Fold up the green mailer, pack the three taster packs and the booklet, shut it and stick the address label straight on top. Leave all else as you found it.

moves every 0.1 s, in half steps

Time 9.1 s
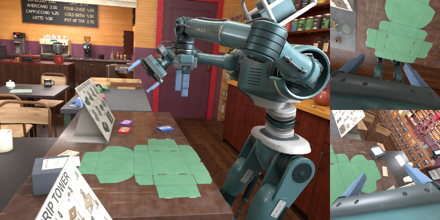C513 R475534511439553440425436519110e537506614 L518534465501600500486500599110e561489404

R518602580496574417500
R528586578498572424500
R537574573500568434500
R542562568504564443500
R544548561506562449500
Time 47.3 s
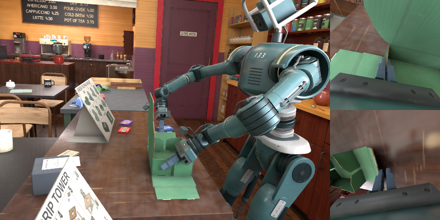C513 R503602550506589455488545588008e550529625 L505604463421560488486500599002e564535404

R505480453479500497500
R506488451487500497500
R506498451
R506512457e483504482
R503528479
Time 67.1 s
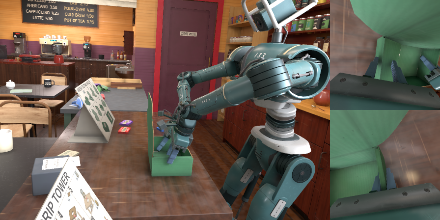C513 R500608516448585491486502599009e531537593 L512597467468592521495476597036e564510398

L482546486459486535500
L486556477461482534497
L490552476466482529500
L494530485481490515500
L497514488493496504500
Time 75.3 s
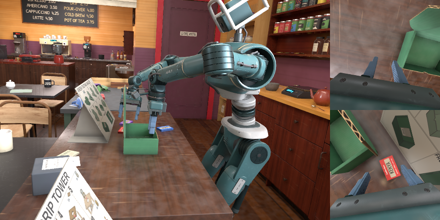C513 R453593582493591459402500518087e510517654 L493579490491600499486500599040e541502432

R478508510501462498500
R491504504
hold
R500500500502500501500
hold
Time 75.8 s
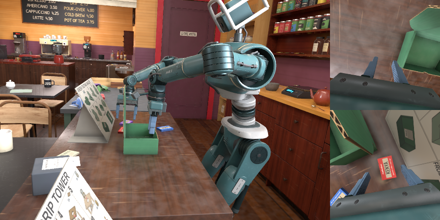C513 R451594582497591460400500507087e508519651 L493579490491600499486500599040e541502432

hold
hold
hold
R500500502
hold
R500500502
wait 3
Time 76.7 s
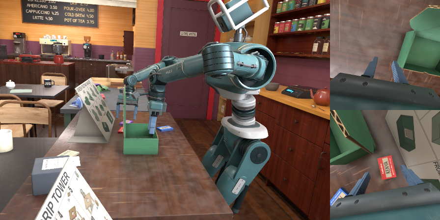C513 R451594583497592460400500507087e508519651 L493579490491600499486500599040e541502432

R499530496500498500500e493510487
R496556491e490524478
R496562491498498500500e490530476 L500500500
R496552493
R500542498500500500500
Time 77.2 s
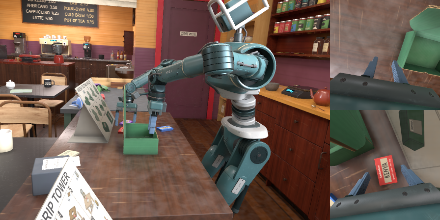C513 R451606581498591459400500505087e506524646 L493579490491600499486500599040e541502432

R500530500
R500516500
hold
hold
R500500500500500500466
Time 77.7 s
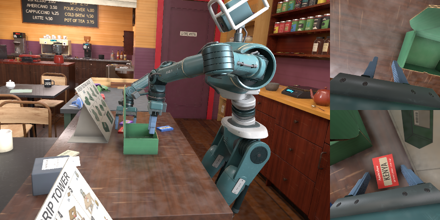C513 R451610581498591459400500505087e506527645 L493579490491600499486500599040e541502432

hold
hold
hold
hold
hold
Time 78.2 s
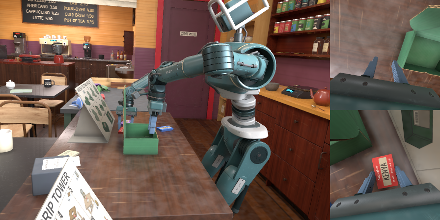C513 R451610581498591459400500505055e506527645 L493579490491600499486500599040e541502432

R500492500
R502452501500502500500
R505410503500508500500
R521414511500524500500e520442549
R541442523500542500500
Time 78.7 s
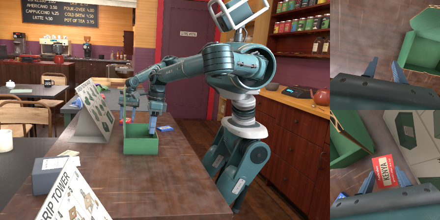C513 R454595583493592460402500518055e508518652 L493579490491600499486500599040e541502432

R553464530500556500500
R557472531498564500500
R559474529498564500500
R557476523500564500500
R548480501500558500500
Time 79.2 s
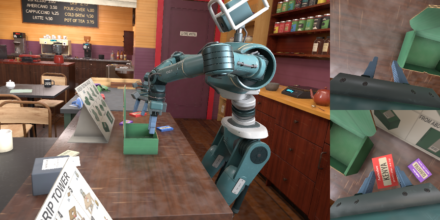C513 R469587590472591471427499568055e521511666 L493579490491600499486500599040e541502432

R536484472498554500500
R524490438500546500500e454502458
R517496409500540500500e427506423
R508498391500536500500e420516401
R507500379498534500500e421520380
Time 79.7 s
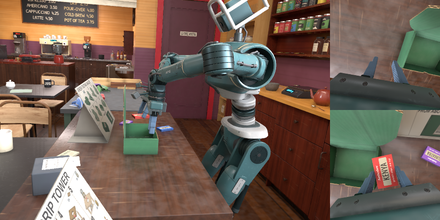C513 R474585569463591483458500591055e509513653 L493578490491600499486500599040e541502432

R504500377498532500500e431518371
R507500379500532500500e444518368
R505498381500532502500e460518364
R507498389499528502500e475516374
R505498429498518500500
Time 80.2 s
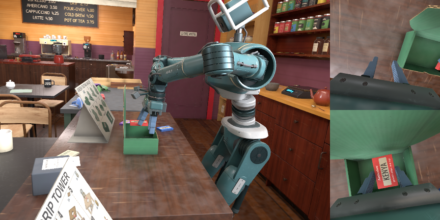C513 R476585538460591494484500599055e495518618 L493579490491600499486500599040e541502432

R501500473
R499500496
hold
hold
R504538491500500502500 L500500500
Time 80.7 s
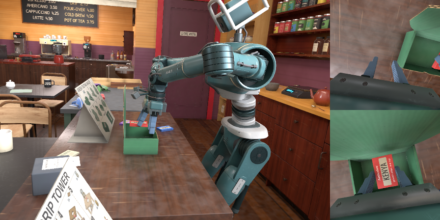C513 R476586536460591494486500599055e494518614 L493579490491600499486500599040e541502432

R506576482500502502500
R505594486
R501588496e510544483
R500570502
R500544500
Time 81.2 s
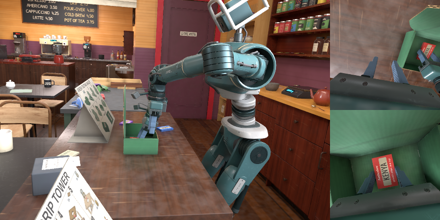C513 R477607534460591495487500599055e496530608 L493579490491600499486500599040e541502432

R500522500
hold
hold
R500500500500500500531
hold
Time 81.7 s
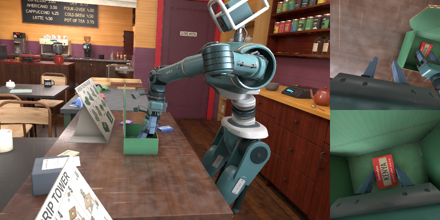C513 R477609534460591494487500599063e497532608 L493579490491600499486500599040e541502432

hold
hold
hold
hold
R500492500
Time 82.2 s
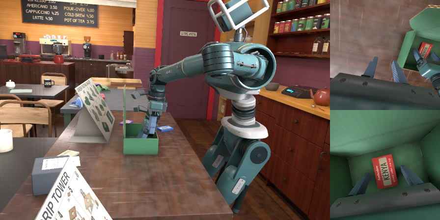C513 R477609534460591494487500599086e497532608 L493579490491600499486500599040e541502432

R500452500
R500408502e487450514
R501396512e486438526
R499412531501498498500e492446541
R499444562503496495500e500460566
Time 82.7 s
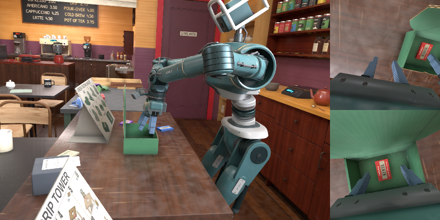C513 R477587538460592494485500599086e495520614 L493578490491600499486500599040e541502432

R499472589502494493500e510474590
R500492607502492491500e521480608
R501498613504492491500
R514506612505490488500
R530510604506486484500
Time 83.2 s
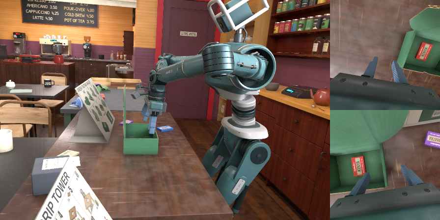C513 R479586567469595494476498597086e502515641 L493579490491600499486500599040e541502432

R548516595508480482500
R563522589509476479500e550490576
R579526585510474475500e553492571
R588526581510472473500e552494559
R592528578510472473500
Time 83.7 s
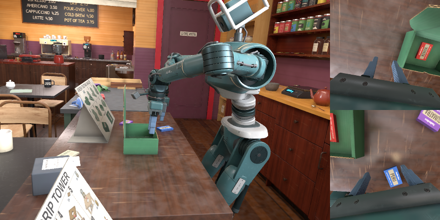C513 R498592591490599497453498588086e516513661 L493579490491600499486500599040e541502432

R582524572510474475500
R553516547506482484500
R521508519502492493500
hold
hold
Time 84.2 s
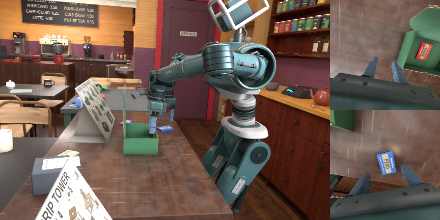C513 R508595599500600499444500583086e524514668 L493579490491600499486500599040e541502432

hold
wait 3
R500498498
hold
hold
hold
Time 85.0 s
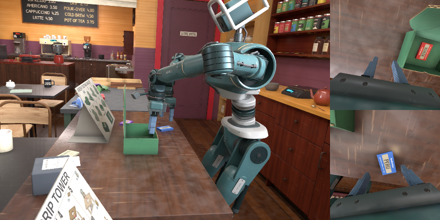C513 R508595598500600500444500583086e524514668 L493579490491600499486500599040e541502432

R497530505
R496558509502498500500
R498564509
R498554507
R499542504
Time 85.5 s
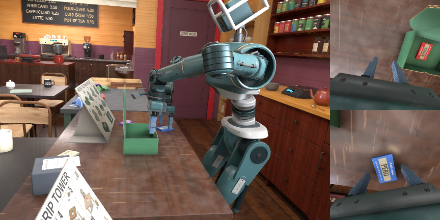C513 R507608600500600500444500583086e522519666 L493579490491600499486500599040e541502432

R500530502
R500516500
R500506500
hold
hold
R500500500500500500467
